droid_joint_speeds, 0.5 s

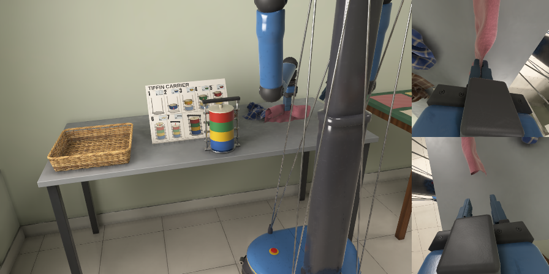R joints 25 -3 105 33 -113 -104, 387 -234 150, 1 55 -83, 100 -1 0, 44. L joints -38 4 100 0 -104 -53, 379 -16 128, -1 0 -100, -100 1 1, 7. Torso joints 806. Base. Camera -1108 702 715, 89 -17 -42, -21 -98 -4

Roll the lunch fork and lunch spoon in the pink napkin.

[-0.25, 0.08, -0.11, -0.50, 0.24, 0.05, 0.54, -0.02, 0.30, -0.55, 0.00, 0.27, 0.02, 0.94, 0.000, 0.000, 0.000, 0.000]
